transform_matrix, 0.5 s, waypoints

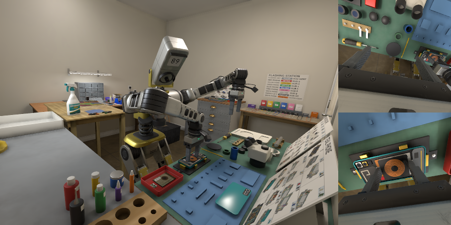R 335 -56 38, 0 0 -100, -4 -100 0, 66. L 419 228 257, 0 0 -100, 0 -100 0, 110. Base. Camera 707 -707 430, -63 75 -22, 76 65 6
right matrix: 0.999 -0.036 -0.003 0.335 -0.036 -0.999 0.000 -0.056 -0.003 0.000 -1.000 0.038; gripper: 0.066
left matrix: 1.000 0.002 0.000 0.419 0.002 -1.000 0.000 0.228 0.000 0.000 -1.000 0.257; gripper: 0.110
base: 0.000 0.000 0.000

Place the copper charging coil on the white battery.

right matrix: 0.999 -0.037 -0.003 0.335 -0.037 -0.999 0.000 -0.056 -0.003 0.001 -1.000 0.039; gripper: 0.072
